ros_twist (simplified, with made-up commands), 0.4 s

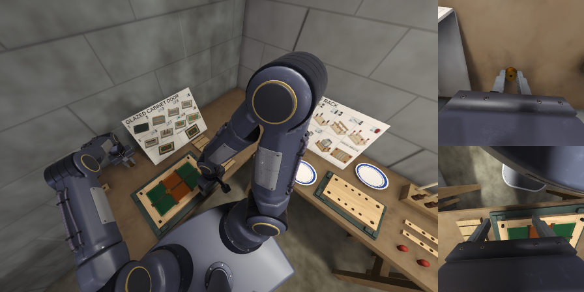R 264 -118 134, 0 0 -100, -29 96 0, 91. L 656 236 -1, 0 -1 -100, -30 96 -1, 24. Base. Camera 38 -33 768, 52 -27 -81, -46 -89 0

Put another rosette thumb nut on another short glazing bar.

right_twist: {linear: {x: -0.002, y: -0.095, z: 0.023}, angular: {x: 0.00, y: 0.00, z: 0.00}}
right_gripper: {position: 0.091}
left_twist: {linear: {x: -0.007, y: -0.008, z: 0.053}, angular: {x: 0.00, y: 0.00, z: 0.02}}
left_gripper: {position: 0.016}
cmd_vel: {linear: {x: 0.000, y: 0.000}, angular: {z: 0.000}}
